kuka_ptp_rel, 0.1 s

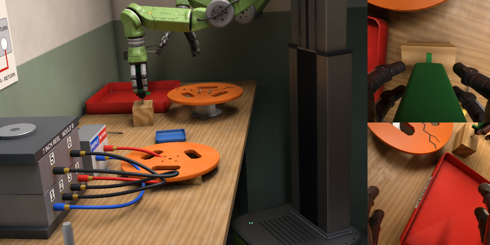R joints 53 -44 74 81 145 162 67, 341 -319 212, 32 47 -82, 94 -3 34, 126, tips 18 -74 147, 18 74 147, -18 74 147, -18 -74 147. L joints -29 45 2 50 41 -120 -39, 584 -81 137, 0 1 -100, 33 94 0, 62, tips 18 39 147, 18 -39 147, -18 -39 147, -18 39 147. Torso joints 809. Base. Camera 1109 1875 617, -31 -90 -30, -93 35 -7

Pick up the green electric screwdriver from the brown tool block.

R: PTP_REL {A1 -0.02, A2 0.08, A3 -0.03, A4 -0.06, A5 0.01, A6 -0.01, A7 0.02}
L: PTP_REL {A1 0.00, A2 0.10, A3 -0.06, A4 -0.12, A5 -0.06, A6 0.10, A7 -0.05}
L: GRIP(61.4)
L: SET_thumb({thumb_x 0.0, thumb_y -2.5, thumb_z -0.2})
L: SET_index({index_x 0.0, index_y 1.7, index_z 0.0})
L: SET_middle({middle_x 0.0, middle_y 1.7, middle_z 0.0})
L: SET_ring({ring_x 0.0, ring_y -1.7, ring_z 0.0})
